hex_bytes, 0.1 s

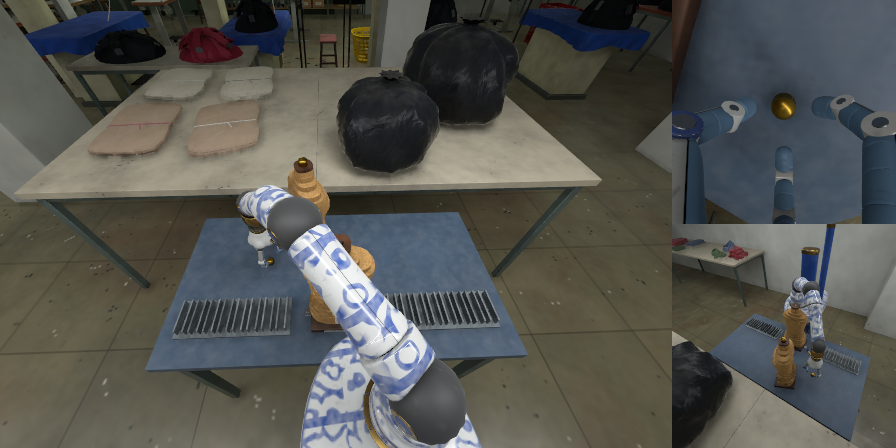R -240 753 517, 1 100 0, -89 0 -46, 56, tips 0 -36 147, 31 18 147, -31 18 147. Base. Head -7 49. Camera 808, 0 75 66, 100 0 0

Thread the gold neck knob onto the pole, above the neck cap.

8038048238008008009B9800800800800800800800800800800800800800800
